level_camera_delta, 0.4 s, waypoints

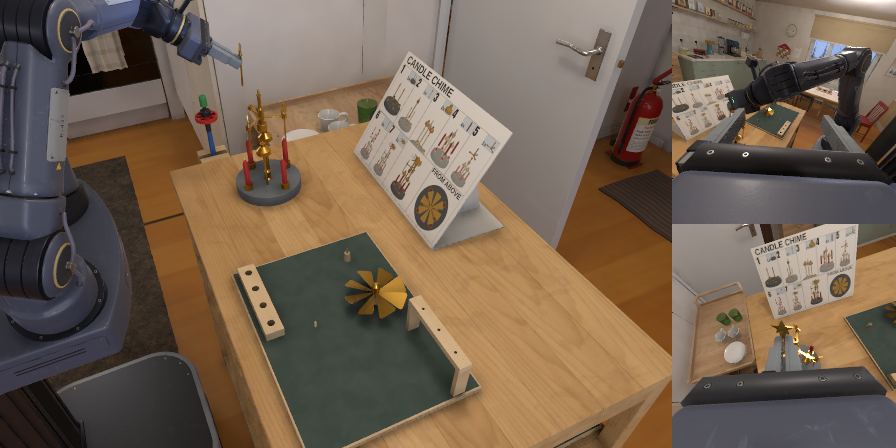R -223 492 1086, 76 62 21, 20 9 -98, 3. L -492 368 1120, 72 9 -69, -68 -12 -72, 110. Base. Camera 827, -1 66 75, 100 1 0

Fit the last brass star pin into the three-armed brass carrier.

R499533534493473491502 L500500500499499499500 B500501500
